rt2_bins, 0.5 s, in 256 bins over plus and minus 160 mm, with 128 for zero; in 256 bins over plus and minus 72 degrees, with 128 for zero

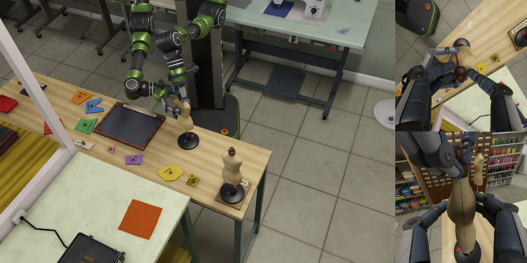R 688 -24 240, 58 80 -17, 81 -59 0, 43, tips 0 -31 145, 12 29 147, -12 29 146. L 692 -19 309, -2 0 -100, 93 36 -1, 21, tips 0 19 144, 12 -19 146, -12 -19 145. Base. Camera 1709 183 1338, -62 -10 -78, -5 100 -8

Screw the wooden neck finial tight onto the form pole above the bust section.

0 128 128 128 128 128 128 199 128 128 128 128 128 128 128 128 128 129 127 128 129 127 209 213 128 128 129 128 130 129 128 125 129 128 128 128
